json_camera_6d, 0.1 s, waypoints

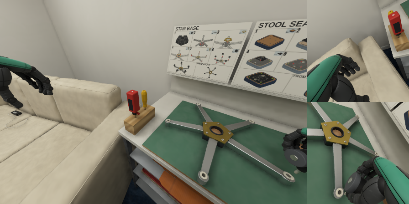R 458 171 319, 1 89 46, -3 -46 89, 41, tips 16 18 124, 20 75 125, 4 73 125, -12 74 122, -28 71 109. L -364 -16 312, 1 85 53, -20 52 -83, 62, tips 15 -8 124, 21 -85 126, 4 -85 125, -12 -86 122, -27 -88 109. Base. Head 0 20. Camera 438, 0 -84 -54
{"right": {"position": [0.458, 0.171, 0.319], "rotation": [-0.999, 0.021, -0.027, -0.034, -0.461, 0.887], "gripper": 0.041, "thumb": [0.016, 0.018, 0.124], "index": [0.020, 0.075, 0.125], "middle": [0.004, 0.073, 0.125], "ring": [-0.012, 0.074, 0.122], "little": [-0.028, 0.071, 0.109]}, "left": {"position": [-0.364, -0.016, 0.312], "rotation": [0.979, 0.103, -0.173, -0.201, 0.521, -0.830], "gripper": 0.062, "thumb": [0.015, -0.008, 0.124], "index": [0.021, -0.085, 0.126], "middle": [0.004, -0.085, 0.125], "ring": [-0.012, -0.086, 0.122], "little": [-0.027, -0.088, 0.109]}, "base": [0.000, 0.000, 0.000], "head": [0.001, 0.352]}

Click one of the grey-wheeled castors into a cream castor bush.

{"right": {"position": [0.444, 0.175, 0.321], "rotation": [-0.998, 0.030, -0.054, -0.062, -0.454, 0.889], "gripper": 0.026, "thumb": [0.017, 0.063, 0.106], "index": [0.020, 0.049, 0.118], "middle": [0.004, 0.061, 0.122], "ring": [-0.012, 0.068, 0.121], "little": [-0.028, 0.071, 0.109]}, "left": {"position": [-0.364, -0.015, 0.312], "rotation": [0.979, 0.105, -0.172, -0.202, 0.519, -0.830], "gripper": 0.062, "thumb": [0.015, -0.008, 0.124], "index": [0.021, -0.085, 0.126], "middle": [0.004, -0.085, 0.125], "ring": [-0.012, -0.086, 0.122], "little": [-0.027, -0.087, 0.109]}, "base": [0.000, 0.000, 0.001], "head": [0.009, 0.351]}
